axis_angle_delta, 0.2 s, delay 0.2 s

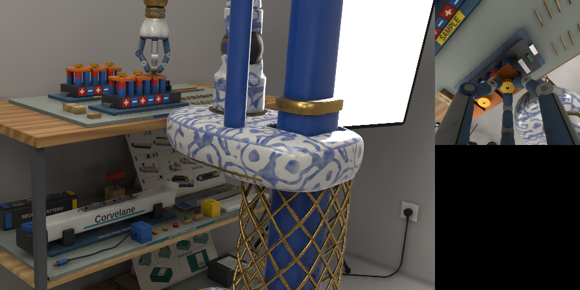R 381 27 988, 0 0 -100, -93 -36 0, 21, tips 0 -19 146, 17 9 146, -15 9 145. Base. Camera -907 1133 1186, 65 -72 -24, -73 -68 5

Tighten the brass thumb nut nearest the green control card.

position: 0.0 0.0 0.1; rotation: -0.02 0.04 1.00 6.8; gripper: 0.6; thumb: 0.0 0.3 -0.2; index: -0.4 -0.2 -0.2; middle: 0.1 -0.2 -0.1
base: 0.0 0.0 0.0
